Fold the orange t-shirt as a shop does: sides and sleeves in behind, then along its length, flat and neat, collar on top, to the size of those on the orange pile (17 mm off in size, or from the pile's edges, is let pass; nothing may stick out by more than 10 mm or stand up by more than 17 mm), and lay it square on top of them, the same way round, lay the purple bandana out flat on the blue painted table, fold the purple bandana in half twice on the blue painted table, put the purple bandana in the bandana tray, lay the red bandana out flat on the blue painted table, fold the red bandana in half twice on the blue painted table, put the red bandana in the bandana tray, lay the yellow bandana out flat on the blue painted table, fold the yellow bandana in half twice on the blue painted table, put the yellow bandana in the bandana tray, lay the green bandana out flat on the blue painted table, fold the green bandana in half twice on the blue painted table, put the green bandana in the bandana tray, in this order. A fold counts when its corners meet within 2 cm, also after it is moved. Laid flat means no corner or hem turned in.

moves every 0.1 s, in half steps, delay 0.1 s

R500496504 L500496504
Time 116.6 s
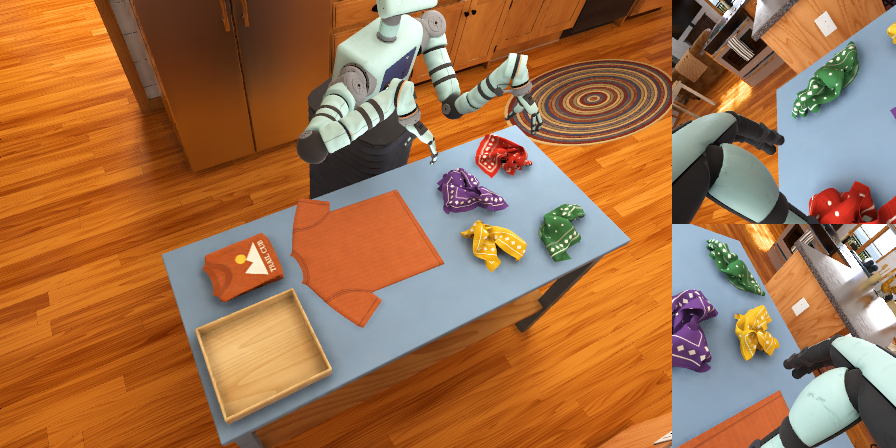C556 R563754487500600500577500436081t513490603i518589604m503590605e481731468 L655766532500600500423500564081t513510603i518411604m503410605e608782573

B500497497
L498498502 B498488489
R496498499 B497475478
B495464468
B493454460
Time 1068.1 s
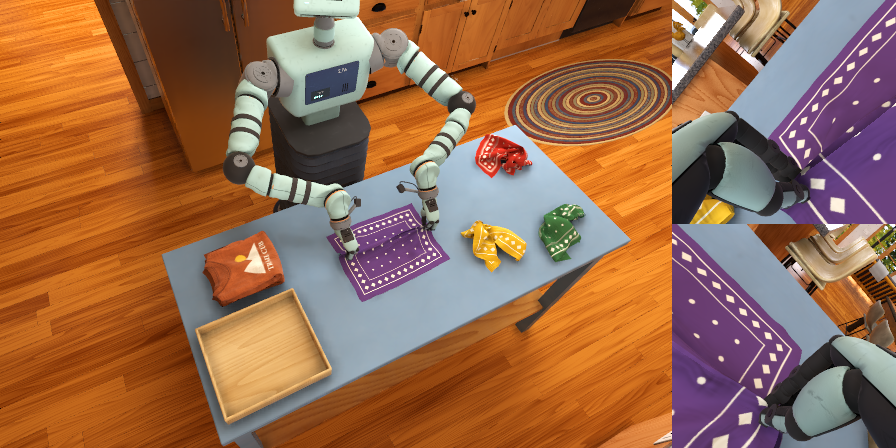C556 R511808426500600500540499409000t512529605i516540605m503538605e430744458 L574808454500600500458500591000t513472605i518460605m507459606e602751539

hold
hold
Rt502523490
hold
R500494502 L498496502
L498492502
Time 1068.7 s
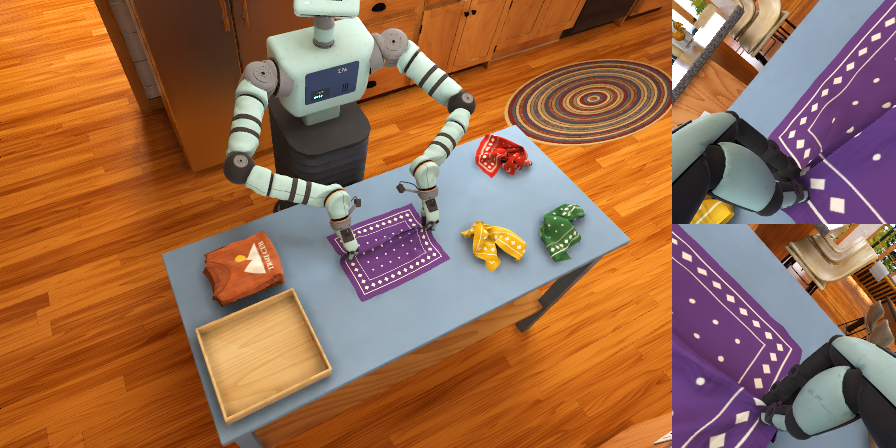C556 R511808426500600500540500409000t513530605i518540605m503537605e430744458 L574808454500600500458500591000t513472605i518460605m507459606e602751539

R498490500 L500490502
R498486500 L500486502
R500482502 L498482502
R500480502 L499480504
R498478502 L499478504
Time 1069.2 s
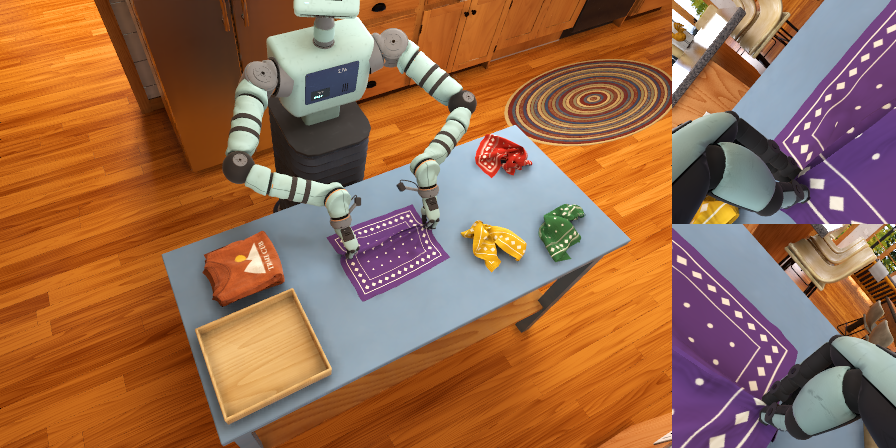C556 R511806426500600500540500409000t513530605i518540605m503537605e429742458 L574805454500600500458500591000t513472605i518460605m507459606e602750539

R498474502 L498476502
R500472502 L498474502
R500472500500498502500 L498472502
R500470500 L500470502
R500468502 L500468504
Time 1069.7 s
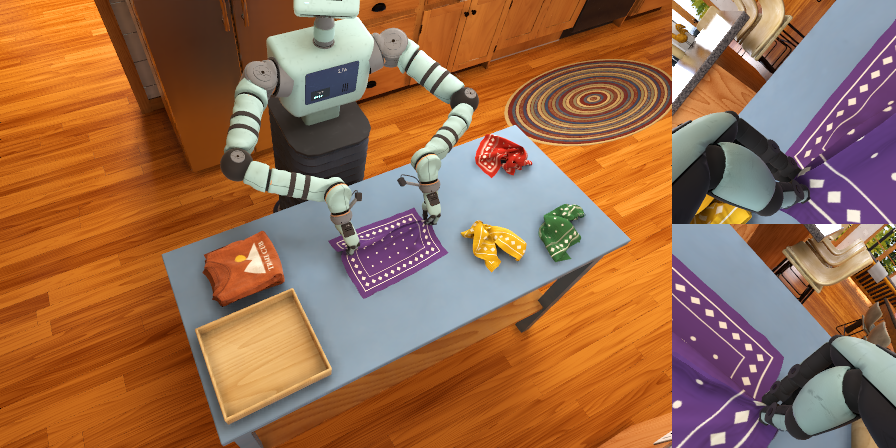C556 R511800426500600500541500409000t513530605i518540605m503537605e429739457 L574799454500600500458500591000t513472605i518460605m507459606e603747539

R498468502 L499466504
R498466500 L499466504
R500466502 L498468502
R500466502e502478498 L498468502
R500468500e502478498 L498468502
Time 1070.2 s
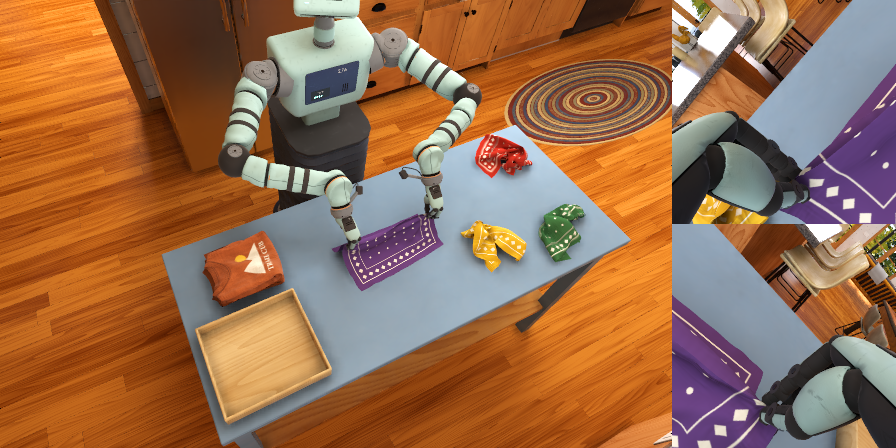C556 R511791425500600500541500409000t513530605i518540605m503537605e428734457 L574791454500600500458500591000t513472605i518460605m507459606e604743539

R500468500 L499468504e501478496
R500468502 L499468504
R500470504502498500500 L499470504
R498472502 L499472504
R498472500 L498474502
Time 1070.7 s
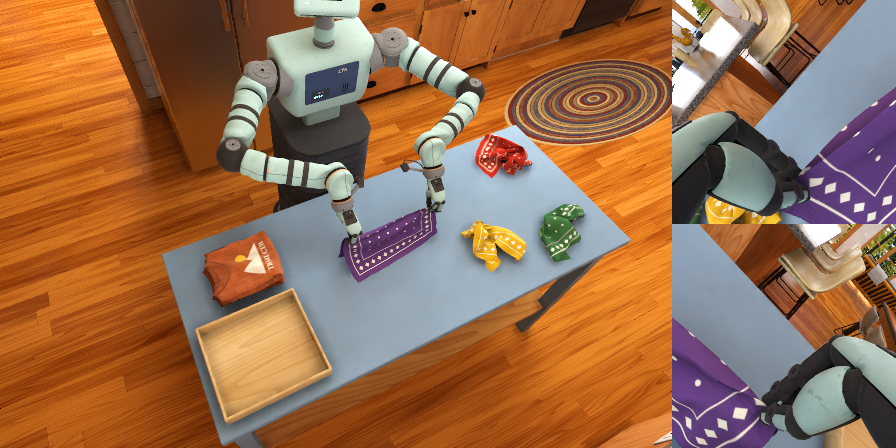C556 R511783425500600500542500409000t513530605i518540605m503537605e428729457 L574783455500600500458500591000t513472605i518460605m507459606e605737539

R500476500 L498476502
R500480502 L498478502
R498482502 L498482502
R498484502 L500484502
R500488502 L500488502
